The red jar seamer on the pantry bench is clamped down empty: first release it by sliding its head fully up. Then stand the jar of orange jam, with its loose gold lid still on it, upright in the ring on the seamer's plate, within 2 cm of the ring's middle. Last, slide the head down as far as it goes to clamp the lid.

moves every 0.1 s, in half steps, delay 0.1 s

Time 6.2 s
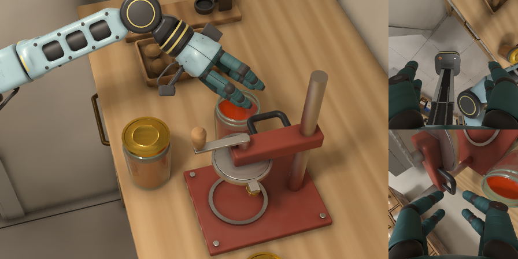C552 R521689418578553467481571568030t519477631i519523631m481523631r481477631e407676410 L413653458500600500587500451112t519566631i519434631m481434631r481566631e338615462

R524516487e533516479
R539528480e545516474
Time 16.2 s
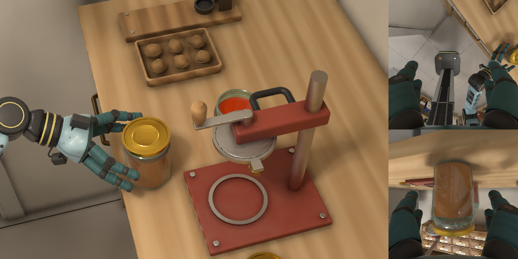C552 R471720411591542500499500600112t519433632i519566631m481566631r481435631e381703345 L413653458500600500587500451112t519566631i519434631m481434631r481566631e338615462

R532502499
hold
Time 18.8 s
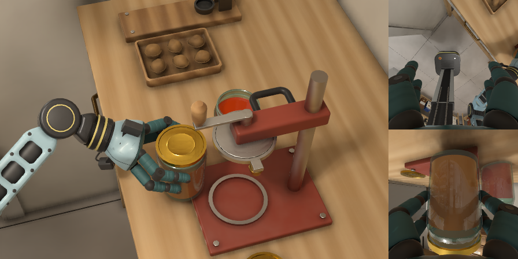C552 R495713399590542490511500599074t519456631i519546631m481549631r481457631e394704348 L413653458500600500587500451112t519566631i519434631m481434631r481566631e338615462

R607494468500520498500e580496543
R601494478500518498500e578492547
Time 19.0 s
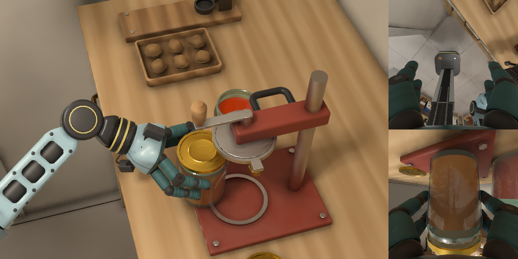C552 R504713396589543485517501599074t519456631i519546631m481549631r481457631e400704350 L413653458500600500587500451112t519566631i519434631m481434631r481566631e338615462

R583498485502516500500e568490541
R560506492502510500500
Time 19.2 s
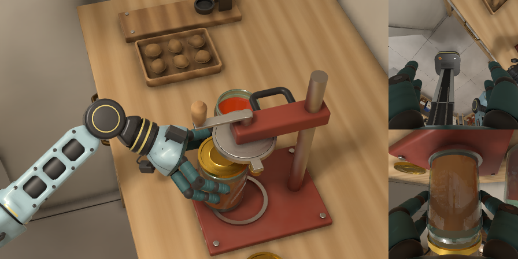C552 R512714394588542480522501598074t519456631i519546631m481549631r481457631e406704353 L413653458500600500587500451112t519566631i519434631m481434631r481566631e338615462

R534510497502506500500
hold
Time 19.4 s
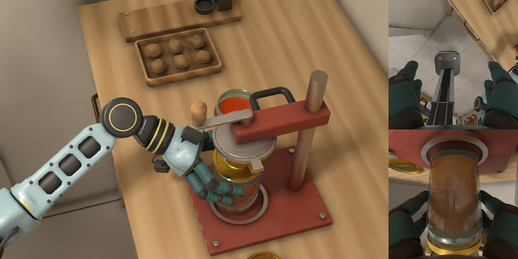C552 R518715393588543478525500597074t519456631i519546631m481549631r481457631e410703356 L413653458500600500587500451112t519566631i519434631m481434631r481566631e338615462

hold
hold
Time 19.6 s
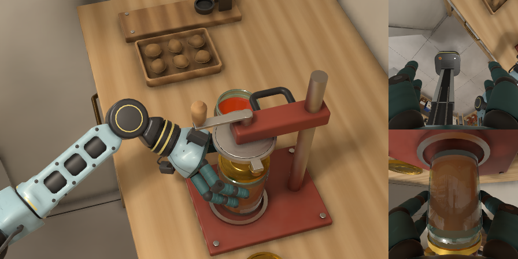C552 R519715393588542477525500597074t519456631i519546631m481549631r481457631e412703357 L413653458500600500587500451112t519566631i519434631m481434631r481566631e338615462

hold
hold
hold
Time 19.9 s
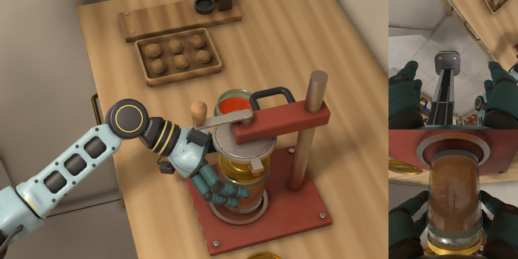C552 R519715393588542477525500597074t519456631i519546631m481549631r481457631e412703357 L413653458500600500587500451112t519566631i519434631m481434631r481566631e338615462

hold
hold
R494492500
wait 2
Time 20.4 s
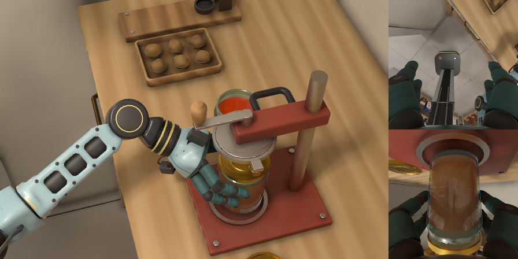C552 R519715393588542477525500597074t519456631i519546631m481549631r481457631e412703357 L413653458500600500587500451112t519566631i519434631m481434631r481566631e338615462

hold
R494500498
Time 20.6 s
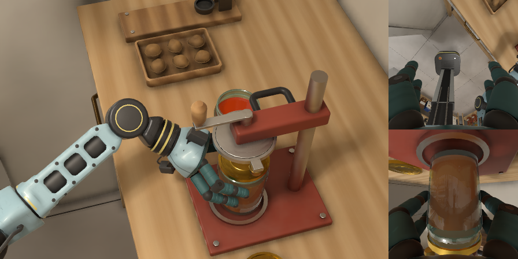C552 R519715394588542477525500597074t519456631i519546631m481549631r481457631e412703357 L413653458500600500587500451112t519566631i519434631m481434631r481566631e338615462

R494504496
R494508496
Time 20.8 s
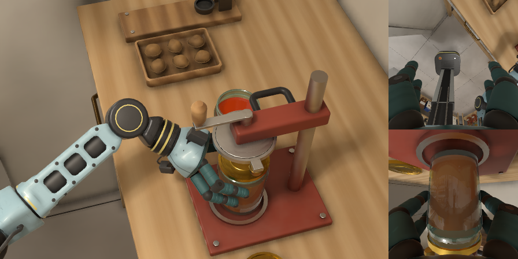C552 R519716394588542477525500597074t519456631i519546631m481549631r481457631e412703357 L413653458500600500587500451112t519566631i519434631m481434631r481566631e338615462

R494508498
R494508498
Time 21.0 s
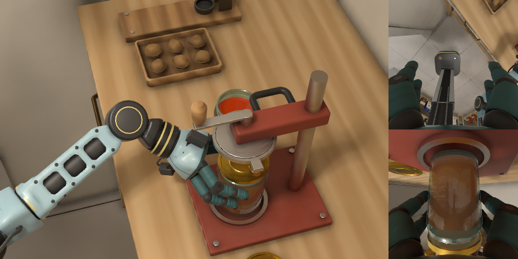C552 R519717393588542477525500597074t519456631i519546631m481549631r481457631e411703357 L413653458500600500587500451112t519566631i519434631m481434631r481566631e338615462

R494506500
hold
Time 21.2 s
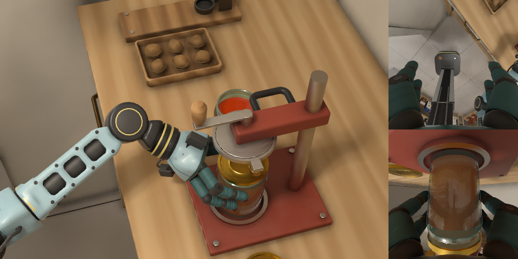C552 R519718393588542477525500597074t519456631i519546631m481549631r481457631e411703357 L413653458500600500587500451112t519566631i519434631m481434631r481566631e338615462

hold
hold
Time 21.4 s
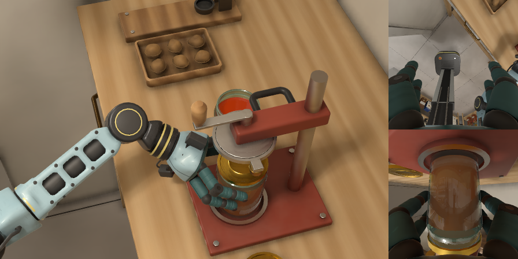C552 R518718393588542477525500597074t519456631i519546631m481549631r481457631e411703357 L413653458500600500587500451112t519566631i519434631m481434631r481566631e338615462

hold
R498500498t500525497i500461493m500458494r500537494
